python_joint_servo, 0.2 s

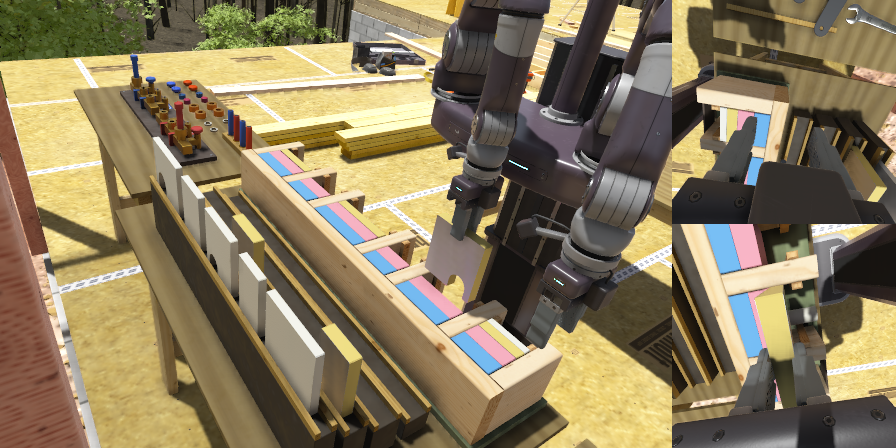R joints -55 27 29 118 2 6 -37, 225 48 315, -1 0 -100, -100 2 1, 23. L joints 27 -1 66 88 1 26 62, 338 328 348, 1 0 -100, 100 -1 1, 58. Torso joints 961. Base. Camera 931 557 841, -50 -67 -55, -83 55 10
right.servo_j([-0.957, 0.477, 0.504, 2.052, 0.041, 0.112, -0.639])
right.gripper.move(0.023)
left.servo_j([0.468, -0.025, 1.157, 1.544, 0.019, 0.453, 1.079])
left.gripper.move(0.058)
torso.move(0.961)
base.move(0.000, 0.000, 0.000)

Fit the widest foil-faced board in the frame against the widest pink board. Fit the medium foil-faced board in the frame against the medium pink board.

right.servo_j([-0.974, 0.508, 0.508, 2.035, -0.040, 0.096, -0.551])
right.gripper.move(0.017)
left.servo_j([0.470, -0.024, 1.157, 1.543, 0.020, 0.453, 1.077])
